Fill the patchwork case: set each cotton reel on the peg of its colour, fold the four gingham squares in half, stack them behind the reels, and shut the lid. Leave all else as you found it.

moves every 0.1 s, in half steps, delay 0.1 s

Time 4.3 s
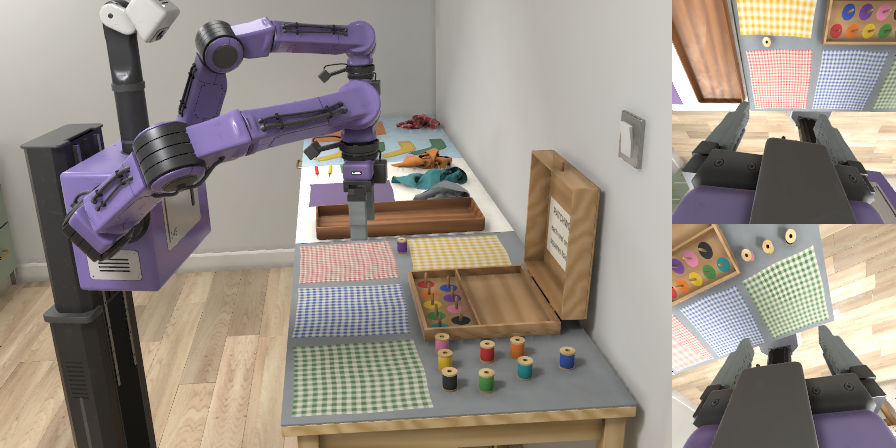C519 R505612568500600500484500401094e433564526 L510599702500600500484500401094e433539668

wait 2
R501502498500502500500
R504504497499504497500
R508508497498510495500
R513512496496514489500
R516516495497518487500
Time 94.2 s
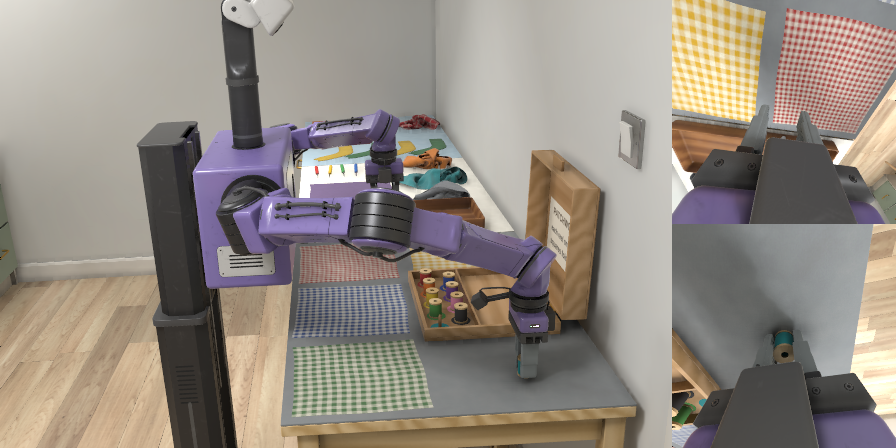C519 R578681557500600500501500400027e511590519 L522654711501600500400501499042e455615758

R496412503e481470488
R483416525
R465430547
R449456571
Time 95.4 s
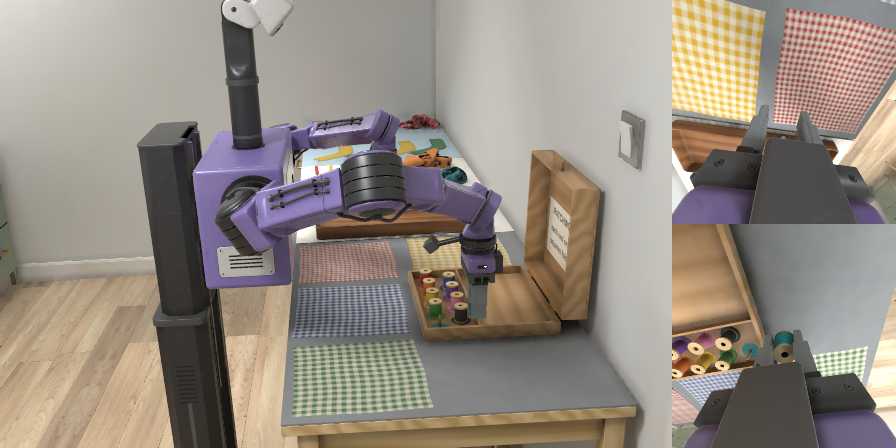C519 R558664584500600499501499400027e510577524 L522654711501600500400501499042e455615758

R437500585
R445502573
R452506563
R466518546e515500528
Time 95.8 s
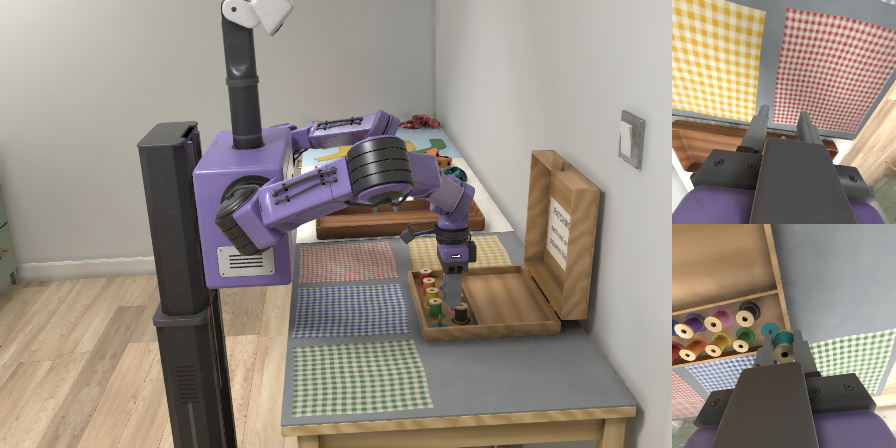C519 R548664597500600499501499400027e512573531 L522654711501600500400501499042e455615758

R478526529
R490530515
R496526507
R499516502
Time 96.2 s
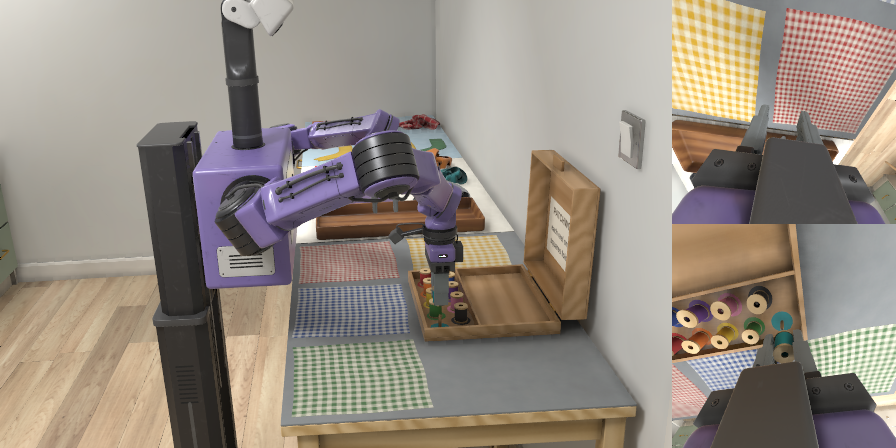C519 R543668604500600500501500400027e515574535 L522654711501600500400501499042e455615758

hold
hold
hold
hold
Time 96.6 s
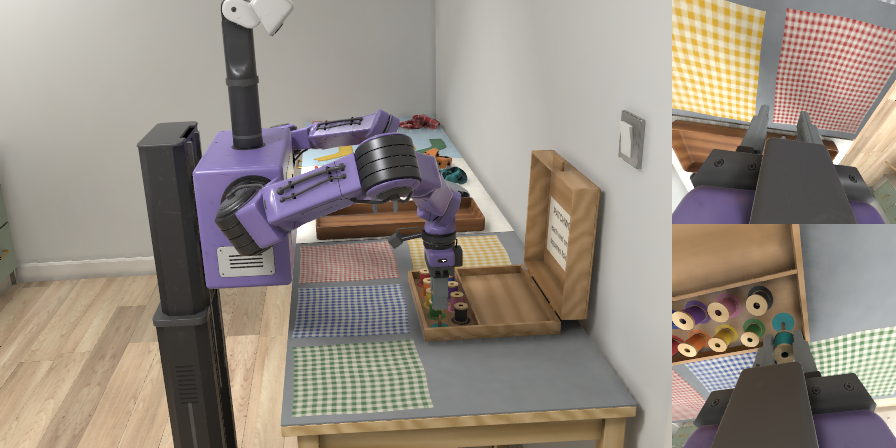C519 R543670604500600500501500400027e515575536 L522654711501600500400501499042e455615758

R500502500
R500504500
R502508501501500498500
R502512501
R502514501
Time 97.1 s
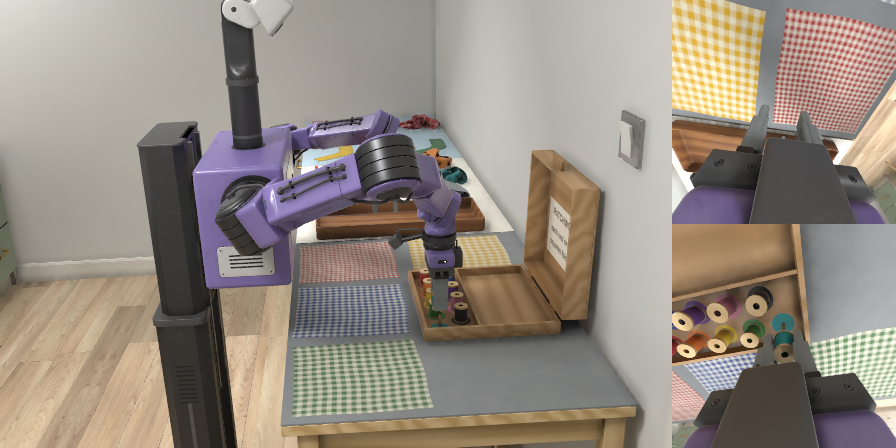C519 R544671604500600500501500400027e516575536 L522654711501600500400501499042e455615758

R503516499
R503514499
R502516501
R500516500
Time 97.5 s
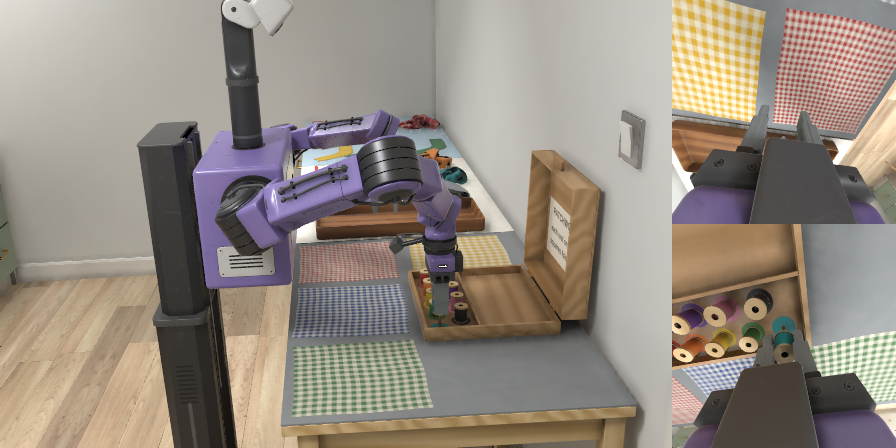C519 R544673604500600500501500400027e516576536 L522654711501600500400501499042e455615758

R500516500
R500516500
R500516500e505514498
R500516500
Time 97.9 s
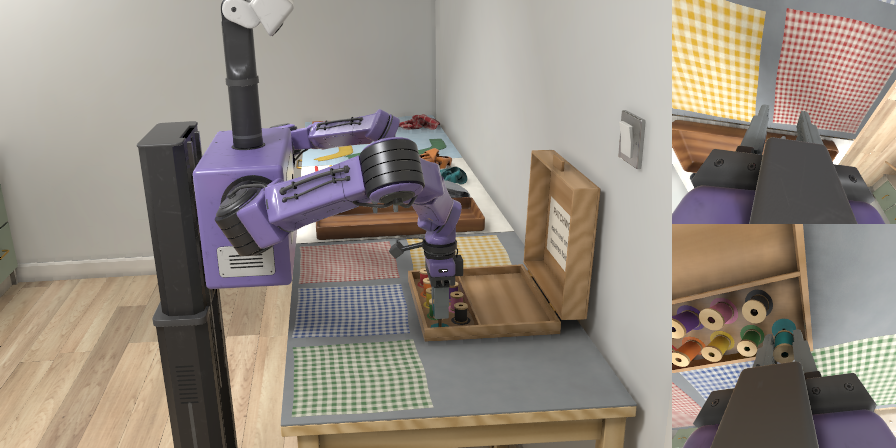C519 R544676604500600500501500400027e517577537 L522654711501600500400501499042e455615758

R500516500
R500516500
R500516500
R500516500
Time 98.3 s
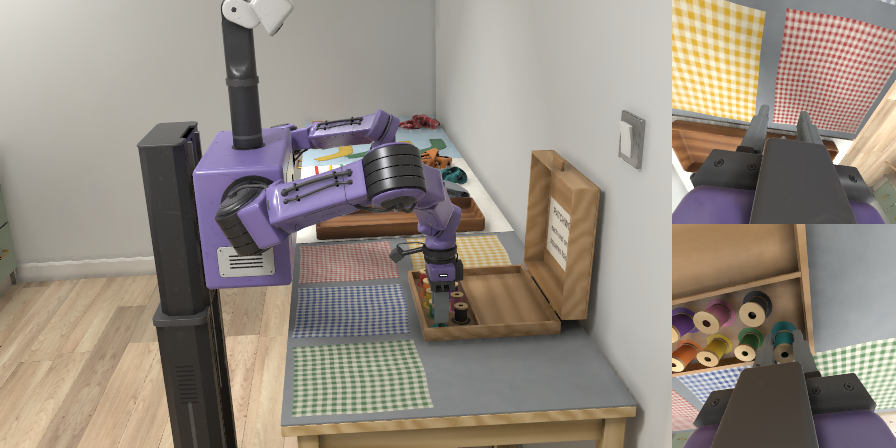C519 R544678604500600500501500400027e518579537 L522654711501600500400501499042e455616758

R500516500
R500516500
R500514500
R500512500
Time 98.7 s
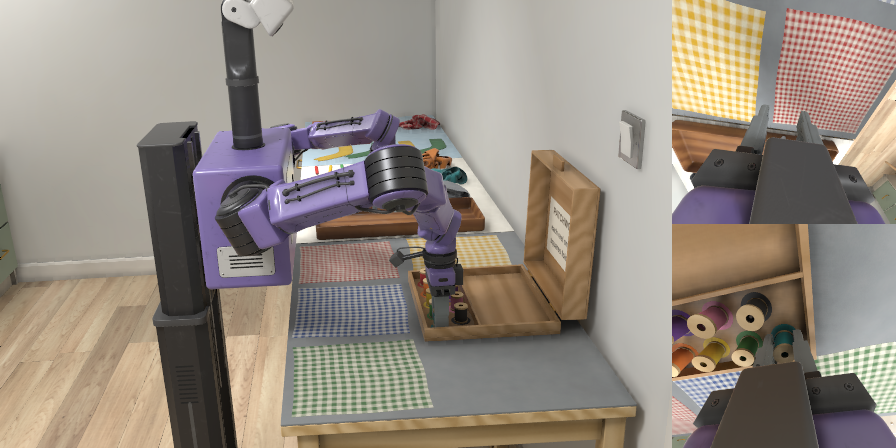C519 R544680604500600500501500400027e519580538 L522654711501600500400501499042e455616758

R500508500
hold
hold
hold
R498500499502500501511
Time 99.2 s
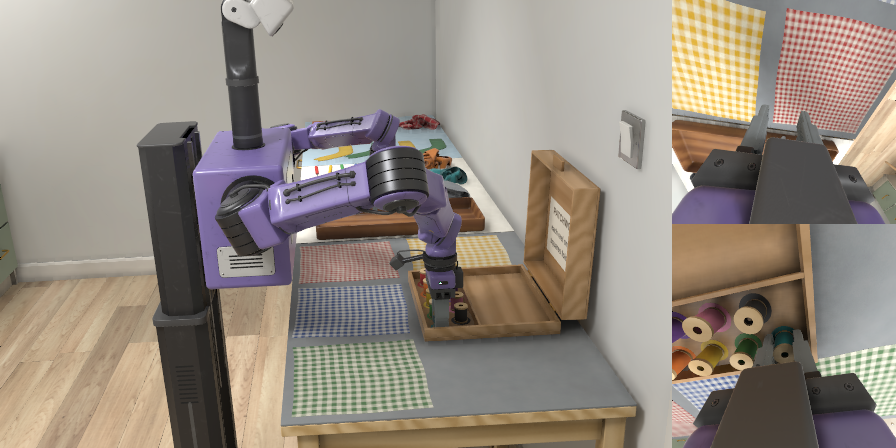C519 R544682604500600500501500400027e519581538 L522654711501600500400501499042e455616758

hold
hold
R500500500500500500500
hold
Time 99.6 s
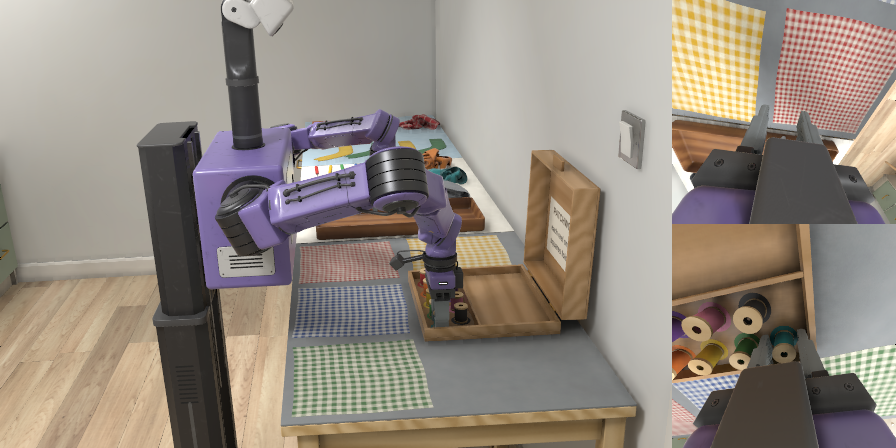C519 R544682604500600501501501400038e519581538 L522654711501600500400501499042e455616758

hold
R500490500
R500480500 L501502498
R500460500 L501502498500502500500e502488501
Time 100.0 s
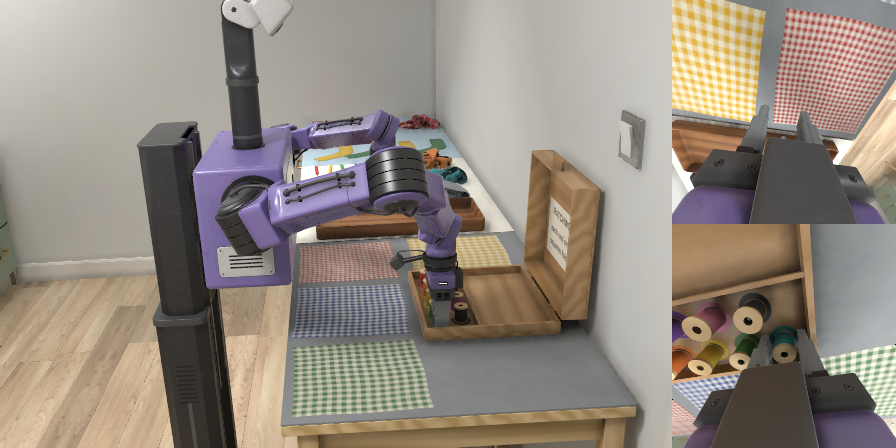C519 R544681604500600501501501400038e519580538 L522654711501600500400501499042e455615758

R499442502 L501504498499504502500e501482503
R496426507498496499500 L502506496499506502500
R489420517498490499500e483464498 L503508495499508502500
R480434535497476501500e493474510 L504510493500508500500
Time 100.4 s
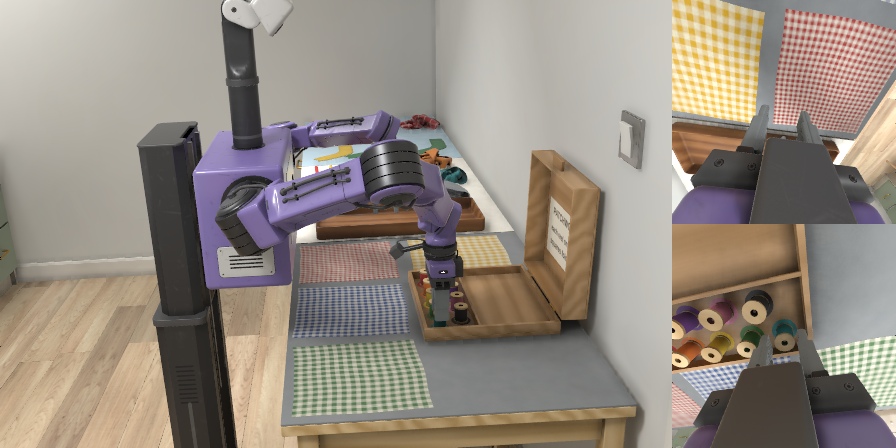C519 R544672604500600500502500400038e516575537 L523654711500600500400500501042e455613759

R470452550499464502500 L505510494500510500500
R465472561499454502500 L504510493500510500500
R460482567500450500500 L505510494500512500500e508476502
R458486571500448500500 L505510494500512500500
